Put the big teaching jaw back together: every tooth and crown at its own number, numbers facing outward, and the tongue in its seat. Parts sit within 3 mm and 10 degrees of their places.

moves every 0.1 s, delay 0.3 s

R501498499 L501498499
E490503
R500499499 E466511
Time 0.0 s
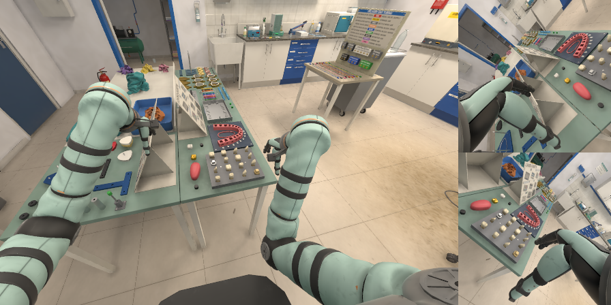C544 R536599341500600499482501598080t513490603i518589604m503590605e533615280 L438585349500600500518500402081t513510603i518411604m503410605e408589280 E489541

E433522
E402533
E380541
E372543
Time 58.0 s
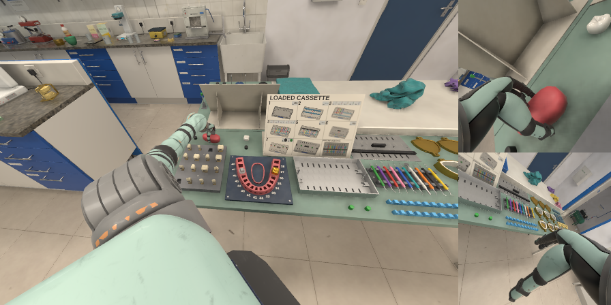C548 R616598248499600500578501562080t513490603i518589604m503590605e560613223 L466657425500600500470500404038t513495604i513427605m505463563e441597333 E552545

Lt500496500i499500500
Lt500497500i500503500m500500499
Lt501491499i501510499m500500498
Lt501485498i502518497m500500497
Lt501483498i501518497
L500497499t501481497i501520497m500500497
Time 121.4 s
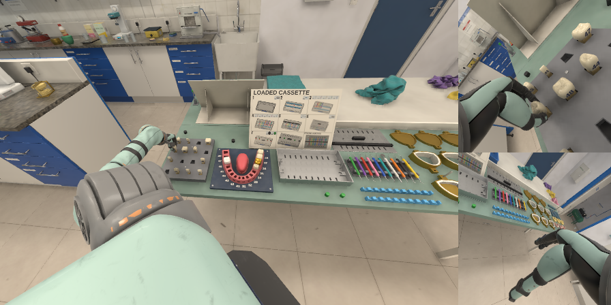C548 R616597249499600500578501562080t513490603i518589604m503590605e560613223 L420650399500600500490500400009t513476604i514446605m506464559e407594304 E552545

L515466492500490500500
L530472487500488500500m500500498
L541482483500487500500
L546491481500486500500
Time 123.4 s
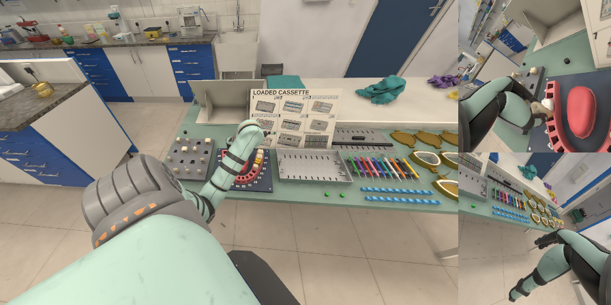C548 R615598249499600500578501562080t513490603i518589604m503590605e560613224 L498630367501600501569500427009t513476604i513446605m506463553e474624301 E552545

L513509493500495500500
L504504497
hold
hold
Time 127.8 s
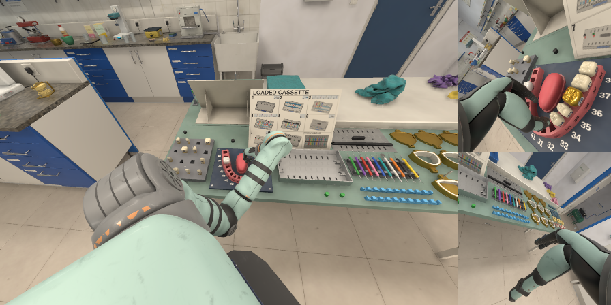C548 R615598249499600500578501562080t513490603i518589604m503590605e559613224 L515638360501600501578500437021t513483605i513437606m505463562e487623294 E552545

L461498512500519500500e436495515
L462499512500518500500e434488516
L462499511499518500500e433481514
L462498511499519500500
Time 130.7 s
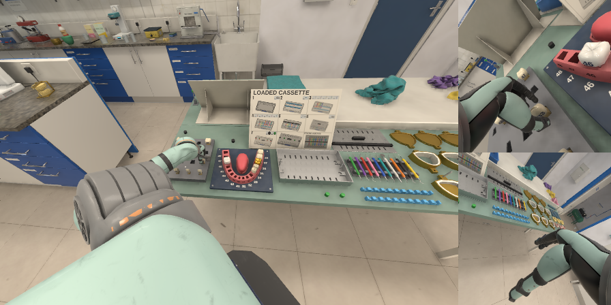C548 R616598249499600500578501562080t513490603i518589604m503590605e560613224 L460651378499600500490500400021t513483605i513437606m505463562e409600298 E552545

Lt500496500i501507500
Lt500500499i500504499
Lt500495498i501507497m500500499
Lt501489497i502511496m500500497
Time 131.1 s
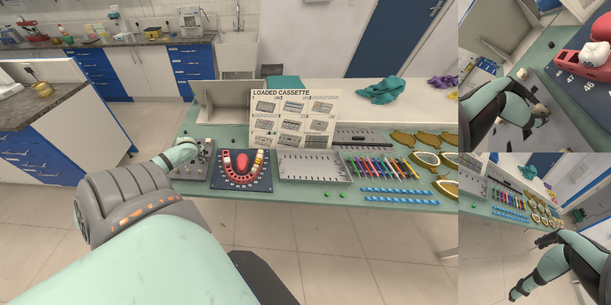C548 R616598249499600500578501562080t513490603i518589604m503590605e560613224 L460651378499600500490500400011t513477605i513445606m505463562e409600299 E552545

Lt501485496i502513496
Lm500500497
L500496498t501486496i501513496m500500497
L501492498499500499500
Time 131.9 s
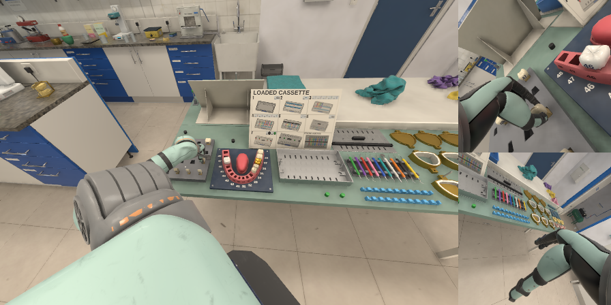C548 R616598249499600500578501562080t513490603i518589604m503590605e560613223 L460649378500600499490499400009t513476604i513448606m505463558e408600299 E552545

L516467492500487500500
L530472487500484500500
L540482483500483500500m500500498
L546492480500482500500
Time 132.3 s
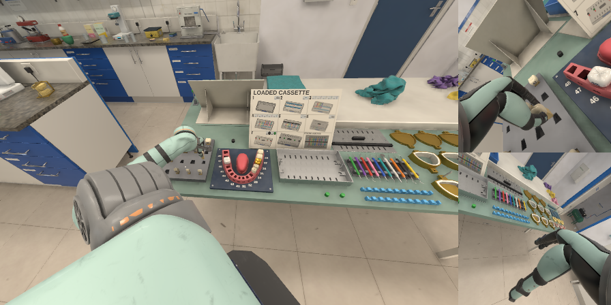C548 R616598249499600500578501562080t513490603i518589604m503590605e560613224 L462637377501600499499499400008t513476604i513448606m505463555e407597301 E552545

L548496479500482500500
L548498479500482501500
L548498479500483501500e579537492
L549498479500483500500e587531479
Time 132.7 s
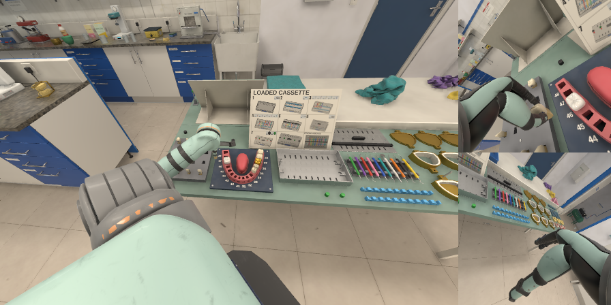C548 R616598249499600500578501562080t513490603i518589604m503590605e560613223 L479631369501600500525500403008t513476604i513448606m505463553e421607307 E552545

L549500479500482500500e590521470
L549501478500482501500e583509468
L542505480500485501500e563501473
L528509486500489500500e537498481
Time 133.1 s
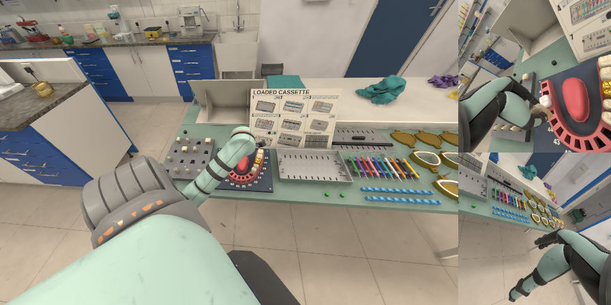C548 R615597249499600500578501562080t513490603i518589604m503590605e560613224 L500631361501600500550499413008t513476604i513448606m505463553e455623303 E552545

L514509492500494500500e517498489
L505504497500498500500
hold
hold
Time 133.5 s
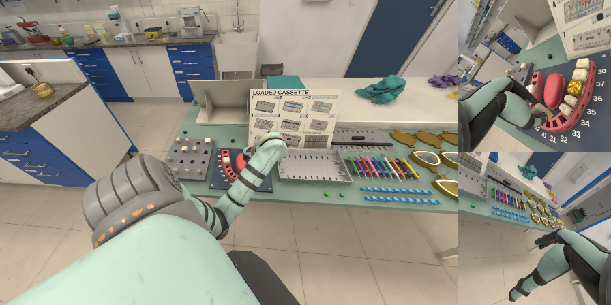C548 R615598249499600500578501562080t513490603i518589604m503590605e559613224 L514633355501600500566500425008t513476604i513448606m505463553e481625292 E552545

hold
L498507500
L497516501
L497520501
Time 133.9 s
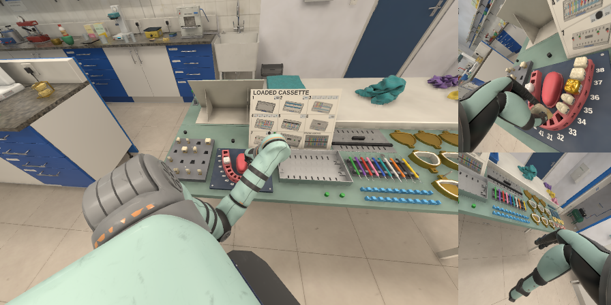C548 R615598249499600500578501562080t513490603i518589604m503590605e560613224 L516635354500600500567500426008t513476604i513448606m505463553e483625291 E552545

L498519500
L500516499500500500500
L500513499
L500510499e492500505
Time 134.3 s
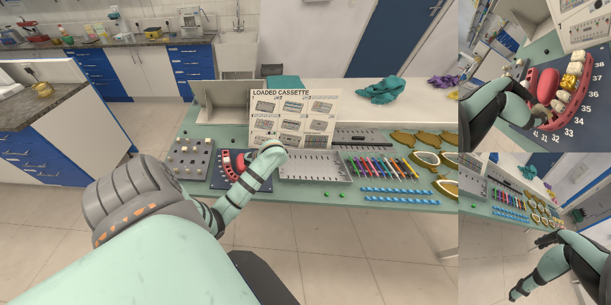C548 R615598249499600500578501562080t513490603i518589604m503590605e560613224 L515641355500600500567500426008t513476604i513448606m505463553e479625292 E552545

L499507499
L499504500
L499503500
hold
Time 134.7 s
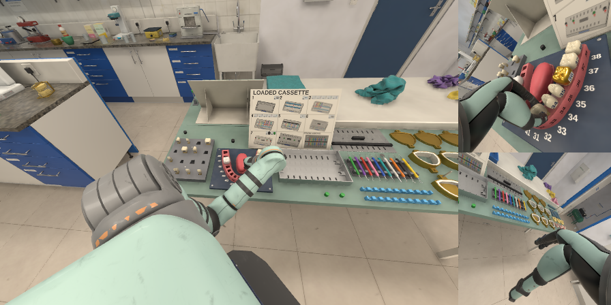C548 R615598249499600500578501562080t513490603i518589604m503590605e560613224 L515649355500600500567500426008t513476604i513448606m505463553e475626293 E552545

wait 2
Lt501493499i501507498
Lt500499500i500500501
Lt500501500i500499500
Lt500501500i500498500
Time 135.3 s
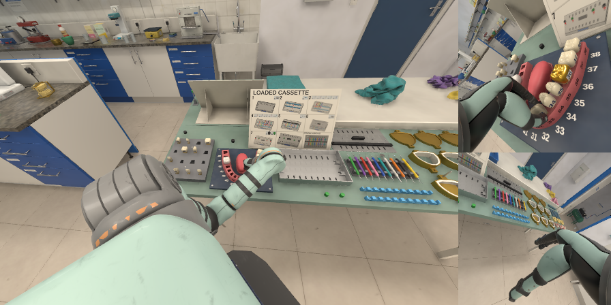C548 R615598249499600500578501562080t513490603i518589604m503590605e560613224 L515650355500600500567500426009t513477604i513448606m505463553e474626293 E552545

Lt500502499i500498499
L500499499t500502500i500497500
Lt500506500i500492500m500500503
Li500493500m500501504
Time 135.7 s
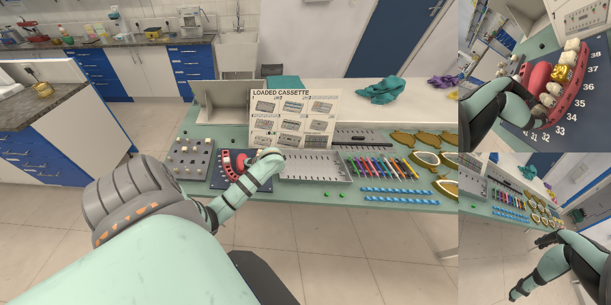C548 R615598249499600500578501562080t513490603i518589604m503590605e560613224 L515650355500600500567500426012t512479605i513446606m505463553e474626293 E552545

Lt500502500m500501506
Lt500499500i500499500m500501506
L500495499m500500505
L500489499
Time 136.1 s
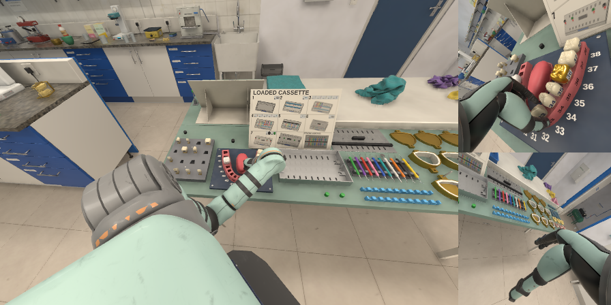C548 R615598249499600500578501562080t513490603i518589604m503590605e560613224 L515650355500600500567500426020t512484604i513439606m505464556e474626293 E552545

L499482499
L499476499
L494477499500502500500
L483481501501507501500
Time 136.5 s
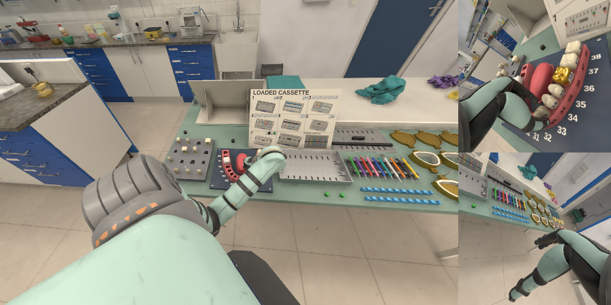C548 R615598249499600500578501562080t513490603i518589604m503590605e560613224 L516648355500600500567500426019t512483604i513439606m505464561e475626293 E552545

L471487503501512501500e465503508
L462493504500515500500m500500501e448501511
L457496504499517500500e438497510
L457498504500517500500
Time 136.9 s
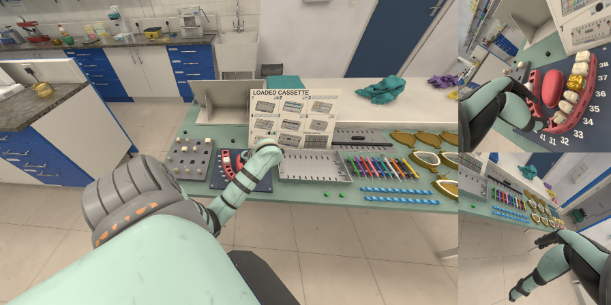C548 R615598249499600500578501562080t513490603i518589604m503590605e559613224 L510638355500600501561501421019t512483604i513439606m505464562e475626292 E552545

L457499504500516500500
L458498504500516500500
L458498504500517500500
L457499504499517500500
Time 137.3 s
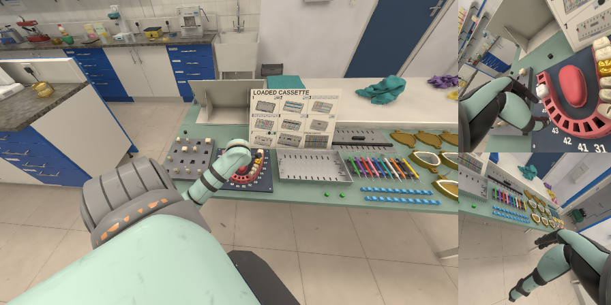C548 R615597249499600500578501562080t513490603i518589604m503590605e560613224 L492637357500600501539501408019t512483604i513439606m505464562e449624296 E552545

L457499504499516500500
L458501503500516499500
L464505503501516499500
L472511502501514500500
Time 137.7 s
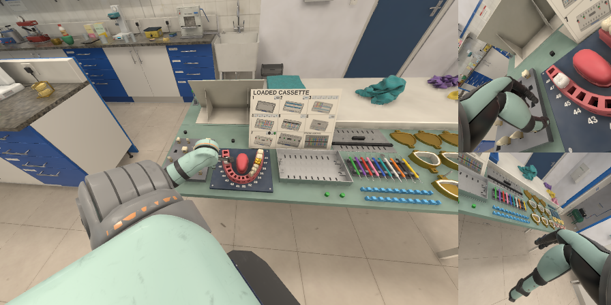C548 R616597249499600500578501562080t513490603i518589604m503590605e560613224 L473638359499600500514500401019t512483604i513439606m505464562e418610297 E552545

L482516501500509500500
L493520500e497498494
L499520499
L501515499
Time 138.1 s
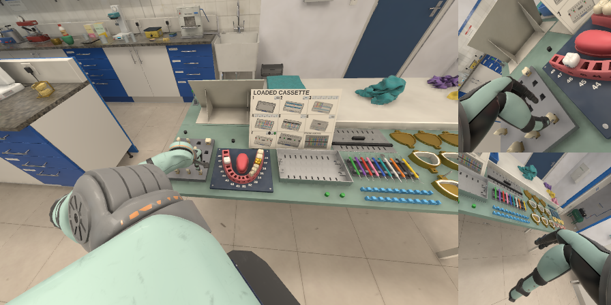C548 R616597249499600500578501562080t513490603i518589604m503590605e561613224 L459642361499600500492500400019t512483604i513439606m505464562e401593291 E552545

L500510499
L500506499
hold
L500500499
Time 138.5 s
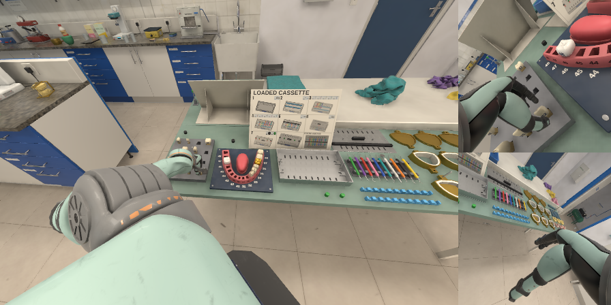C548 R616598249499600500578501562080t513490603i518589604m503590605e560614223 L458650361500600500491500400019t512483604i513439606m505464562e401594289 E552545

hold
hold
hold
L501498498501501500500
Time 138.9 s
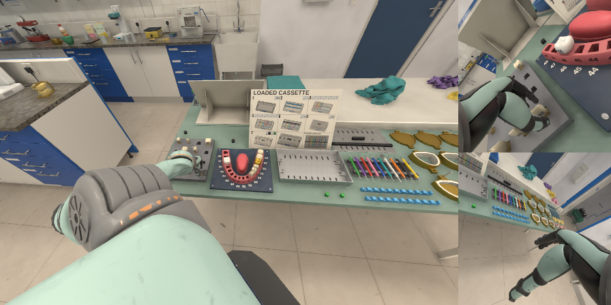C548 R616598249499600500578501562080t513490603i518589604m503590605e560614223 L458652361500600500491500400019t512483604i513439606m505464562e401595288 E552545

L501497497t500497500i500504500
Lt500495500i500506500
Li500507500
Lt500496500i500507500
Lt500496500i500507500
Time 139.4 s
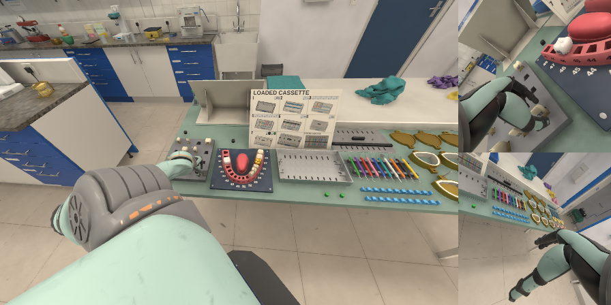C548 R616598249499600500578501562080t513490603i518589604m503590605e560614223 L458652361500600501490501401017t513481604i513440606m505464562e401595288 E552545

Lt500496500i500507500
Lt500501500i500503499
Lt500495499i501507498m500500499
L500499499t501490497i502512495m500500498
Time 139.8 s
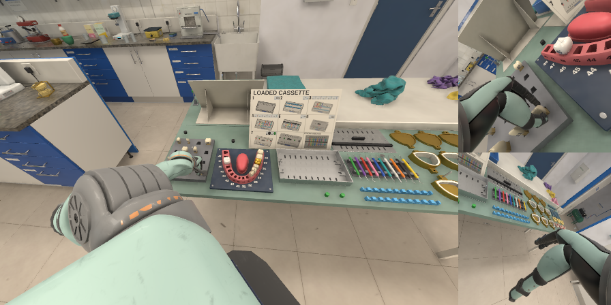C548 R616598249499600500578501562080t513490603i518589604m503590605e560614223 L458652361500600501490500400008t513477605i513448606m505464562e401595288 E552545

Lt501485496i502514495m500500497
L500498499
L500493499t501485496i502514495m500500497
L500488498500501500500
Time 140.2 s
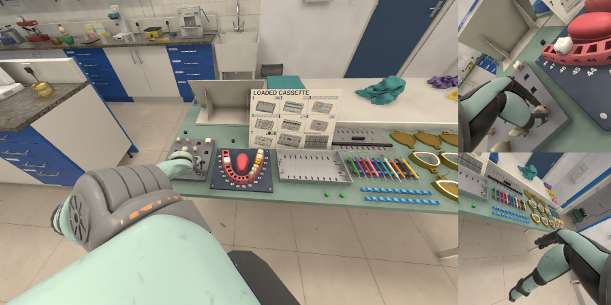C548 R616598249499600500578501562080t513490603i518589604m503590605e560614223 L458652361500600501490501400007t513476604i513450605m505464561e401595288 E552545

L500482498t502486496m500500497
L500475499500499500500
L503470499500496500500
L508467498500494500500m500500497
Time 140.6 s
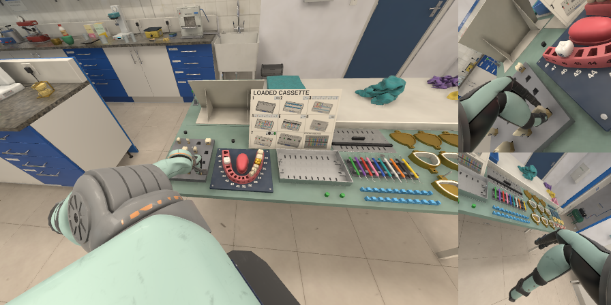C548 R616598249499600500578501562080t513490603i518589604m503590605e560613223 L458650361500600500489500401006t512476604i513450606m505464558e401594288 E552545

L520469496500492500500e509506518
L533475493500490500500e520517526
L541486492500490500500e532527529
L545494492500490500500m500499499
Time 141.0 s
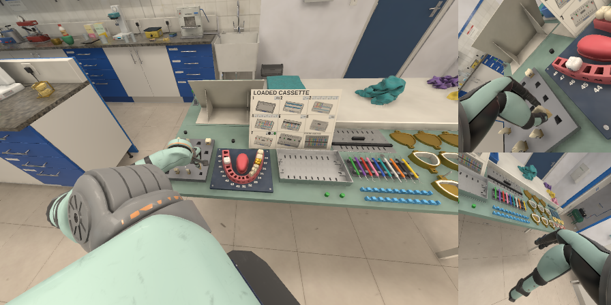C548 R616598249499600500578501562080t513490603i518589604m503590605e561614223 L460637361500600500495500400006t513476604i513450606m505464556e400592291 E552545

L547497491500490500500
L546498491500490500500
L546499491500490500500
L545499491500490500500
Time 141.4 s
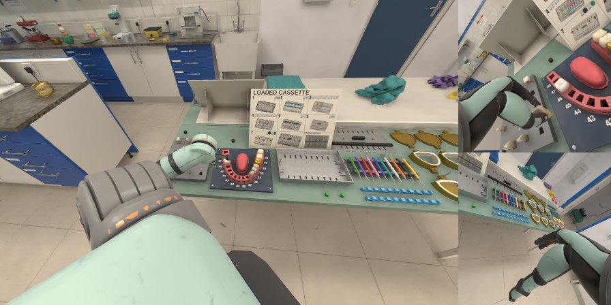C548 R616597249499600500578501562080t513490603i518589604m503590605e560613224 L479631357500600501512501401007t513476604i513450606m505463554e413602302 E552545

L545500490500490500500
L543502490500490501500
L531507493500492501500e544510487
L517510495500495500500e520504491
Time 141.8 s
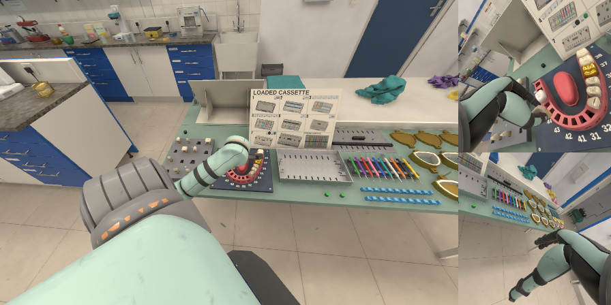C548 R616597249499600500578501562080t513490603i518589604m503590605e560613224 L497631354501600501526500403007t513476604i513450606m505462553e441619304 E552545

L507507497e507502496
hold
hold
hold
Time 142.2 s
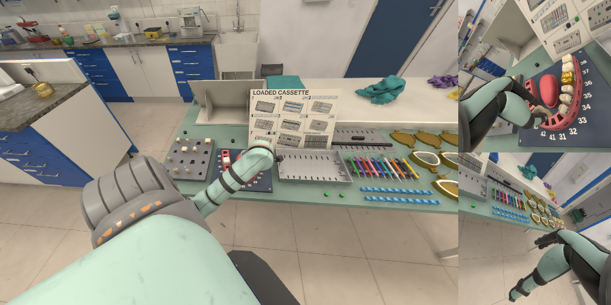C548 R615598249499600500578501562080t513490603i518589604m503590605e559613224 L511635351500600500537500407007t513476604i513450606m505462553e461625299 E552545

hold
hold
L498507500
L497516501500501500500
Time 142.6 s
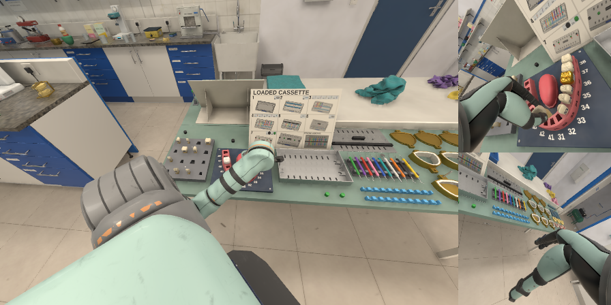C548 R615597249499600500578501562080t513490603i518589604m503590605e560613224 L512635351500600500537500407007t513476604i513450606m505462553e462625298 E552545

L498519501
L499519500
L500517499e487495508
L500513499
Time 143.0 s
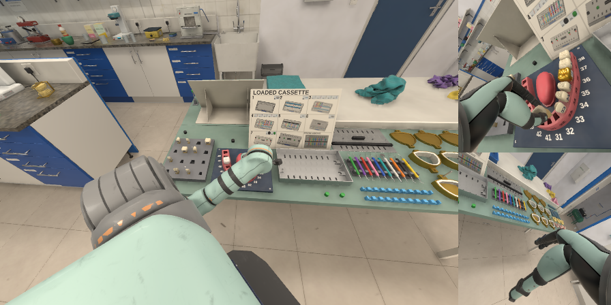C548 R615597249499600500578501562080t513490603i518589604m503590605e560613224 L511640352500600500537500407007t513476604i513450606m505462553e458624300 E552545

L500509499
L499507499
L499505499
L500502499
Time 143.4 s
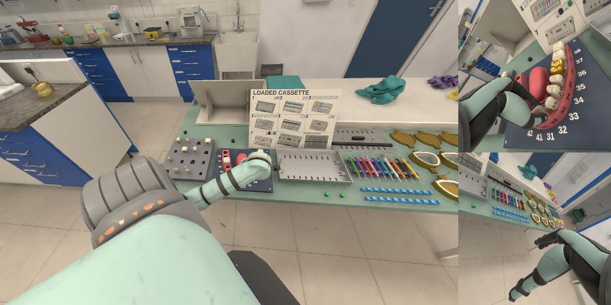C548 R615598249499600500578501562080t513490603i518589604m503590605e560613224 L511648352500600500537500407007t513476604i513450606m505462553e453623303 E552545

L500500499
hold
hold
hold
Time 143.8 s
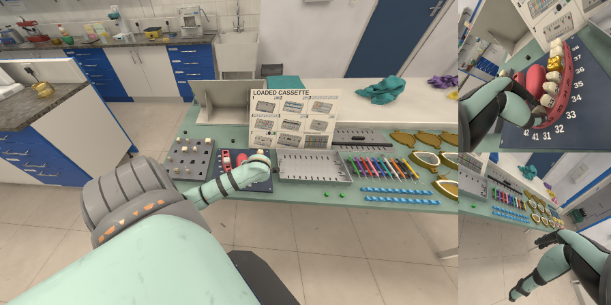C548 R615598249499600500578501562080t513490603i518589604m503590605e560613224 L511650352500600500537500407007t513476604i513450606m505462553e452622303 E552545

hold
L499499500
hold
L499499499
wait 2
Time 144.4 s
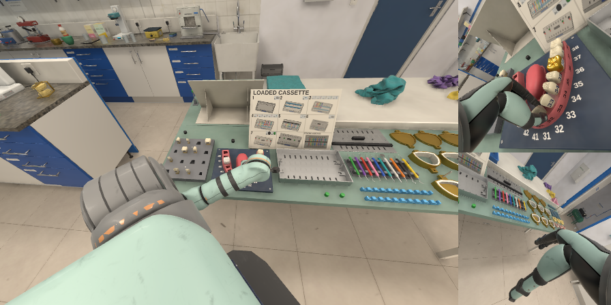C548 R615598249499600500578501562080t513490603i518589604m503590605e560613224 L511650352500600500536500407007t513476604i513450606m505462553e451622304 E552545

Lt500493498i501507498
Lt500499500i500500501
Lt500501500i500499500
Lt500502500i500499499
Lt500502500i500498499
Lt500503500i499497500
L500499499t500506500i500491500m500500502
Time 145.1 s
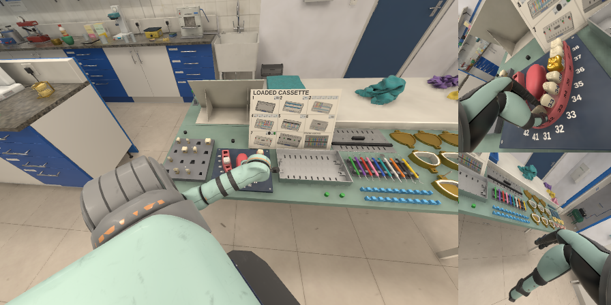C548 R615598249499600500578501562080t513490603i518589604m503590605e560613224 L511650352500600500537500407009t513477605i513449606m505462553e451622304 E552545

Lt500505500i500493500m500502504
Lt500502500m500501506
Lt500499500m500500505
L499495499m500499505
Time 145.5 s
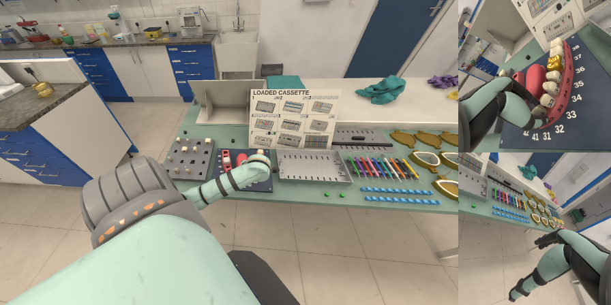C548 R615598249499600500578501562080t513490603i518589604m503590605e560613224 L511651352500600500537500407014t513480605i513445606m505463554e451622303 E552545

L499489499
L499482499
L500476499
L493476500501502500500e502501499
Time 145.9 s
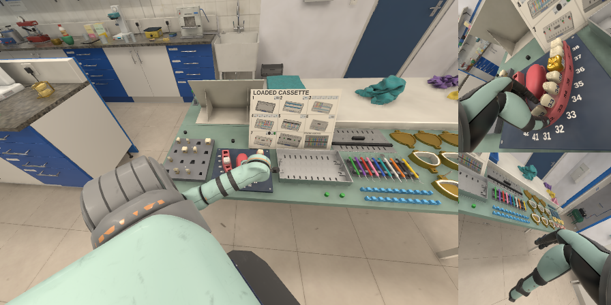C548 R615598249499600500578501562080t513490603i518589604m503590605e560613224 L511650352500600500536500407018t513482605i513440606m506463560e452622303 E552545

L480480502501505500500e482496504
L466486505500507500500e463490506
L456493507500508500500e445481508
L451497507500509500500e435471508
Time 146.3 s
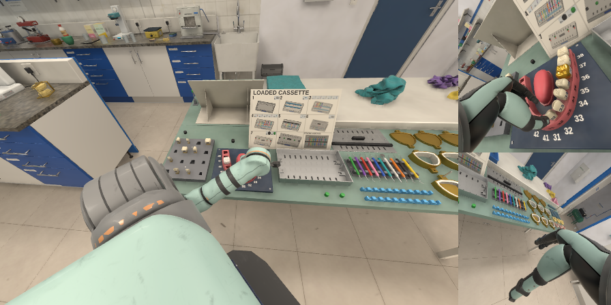C548 R615598249499600500578501562080t513490603i518589604m503590605e560613224 L511642352500600500536500407017t513481605i513440606m506463562e454623302 E552545

L450498506500509500500e434462504
L451498506500509501500
L452498506500510501500
L452498506500510500500
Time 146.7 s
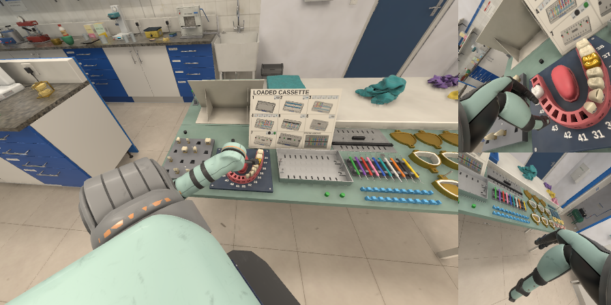C548 R615597249499600500578501562080t513490603i518589604m503590605e560613224 L492638355501600501523500403017t513481605i513440606m506463562e431615304 E552545

L452498507500509499500
L451499507500509500500
L451500506500509500500
L457505506501509500500
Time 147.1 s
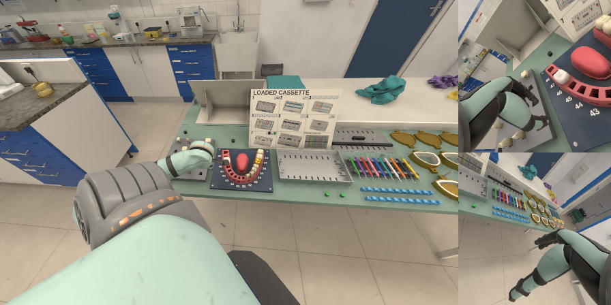C548 R616598249499600500578501562080t513490603i518589604m503590605e560613224 L470638358500600500509500400017t513481605i513440606m506463562e405595301 E552545

L467512504501508500500
L479518502500505500500
L492521500
L499519499
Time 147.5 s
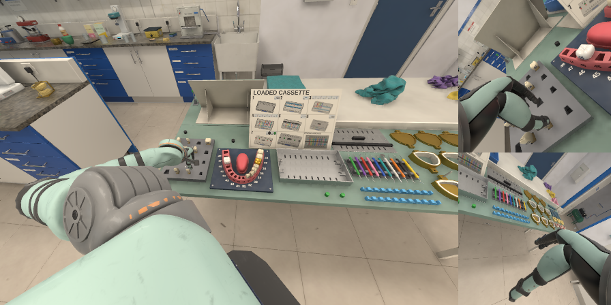C548 R616597249499600500578501562080t513490603i518589604m503590605e561613224 L450639362500600500494500400017t513481605i513440606m506463562e393578291 E552545

L501515499
L501510499
L500506499
hold
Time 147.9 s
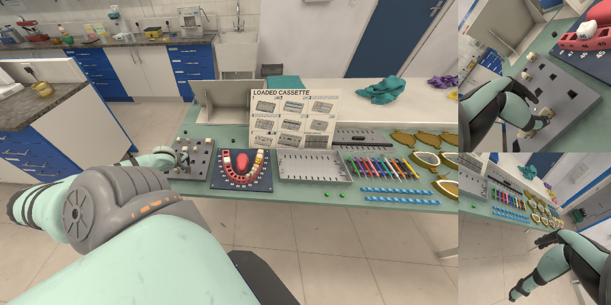C548 R616597249499600500578501562080t513490603i518589604m503590605e560613224 L444648363500600500490500401017t513481605i513440606m506463562e393580288 E552545

L500499499
hold
hold
hold
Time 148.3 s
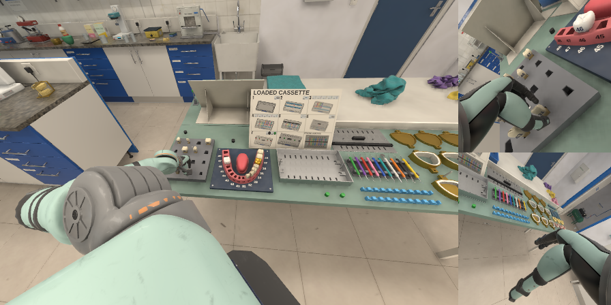C548 R616597249499600500578501562080t513490603i518589604m503590605e560613224 L444652363500600500490500401017t513481605i513440606m506463562e394583288 E552545

hold
hold
L501498499
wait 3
Lt500494500i500506500
hold
Li500506500
Lt500495500i500506500
